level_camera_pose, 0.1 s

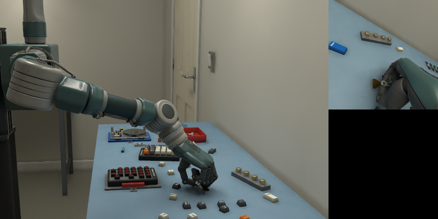R 96 395 896, 0 100 1, 98 0 -20, 3, tips 18 33 106, 18 58 108, 6 44 70, -10 40 62, -21 39 55. Base. Camera 1246, 0 20 98, 100 -1 0
R524599474500600501598500480003t500500500i500500500m500500500r500500500l500500500 B500500500

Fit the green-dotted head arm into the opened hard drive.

R524598474500600501598500480000t500501499i500497498m500500497r500500498l500500499
